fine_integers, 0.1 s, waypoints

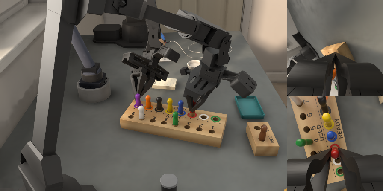R 308 -132 56, -20 11 -97, 39 92 3, 13. L 151 -70 42, -17 -74 -65, 64 42 -64, 0. Camera 294 -779 494, -15 84 -53, 99 14 -5
30764,-13219,5633,-5712,-28658,-1085,1272,15080,-6996,4235,10490,25257,-12329,0

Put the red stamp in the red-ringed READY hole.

30677,-13236,4898,-5741,-28597,-824,272,15106,-7017,4232,10432,25293,-12382,0
